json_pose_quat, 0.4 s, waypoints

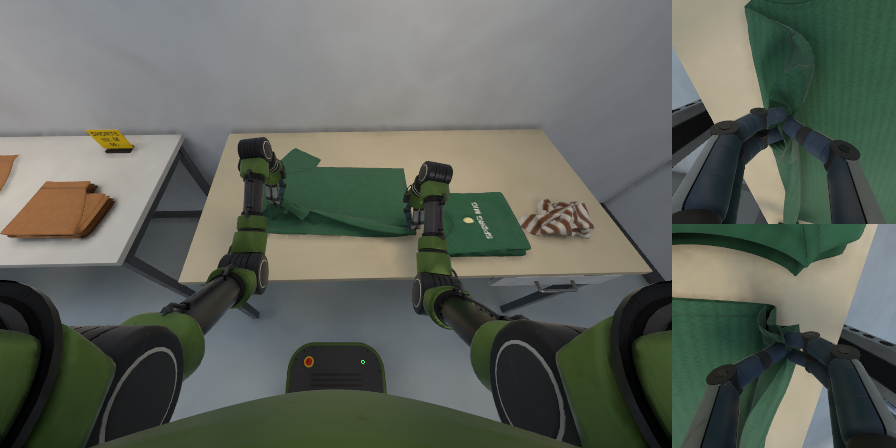R 570 -277 865, -42 0 -91, -89 -21 41, 0, tips 0 -6 140, 12 8 144, -12 11 145. L 646 210 916, -27 -1 -96, 93 -27 -26, 0, tips 0 6 142, 12 -6 144, -12 -5 143. Base. Head 0 57. Camera 105 0 1606, 54 0 -84, 0 -100 0
{"right": {"position": [0.570, -0.277, 0.865], "rotation": [0.135, 0.760, -0.614, -0.164], "gripper": 0.000, "thumb": [0.000, -0.006, 0.140], "index": [0.012, 0.008, 0.144], "middle": [-0.012, 0.011, 0.145]}, "left": {"position": [0.646, 0.210, 0.916], "rotation": [0.080, -0.789, -0.599, 0.111], "gripper": 0.000, "thumb": [0.000, 0.006, 0.142], "index": [0.012, -0.006, 0.144], "middle": [-0.012, -0.005, 0.143]}, "base": [0.000, 0.000, 0.000], "head": [0.001, 1.002]}

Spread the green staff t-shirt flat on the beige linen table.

{"right": {"position": [0.536, -0.277, 0.867], "rotation": [0.065, 0.774, -0.625, -0.078], "thumb": [0.000, 0.012, 0.130], "index": [0.012, -0.009, 0.135], "middle": [-0.012, -0.009, 0.136]}, "left": {"position": [0.560, 0.210, 0.947], "rotation": [0.044, -0.794, -0.603, 0.063], "thumb": [0.000, -0.014, 0.129], "index": [0.012, 0.010, 0.135], "middle": [-0.012, 0.011, 0.135]}, "head": [-0.001, 1.003]}
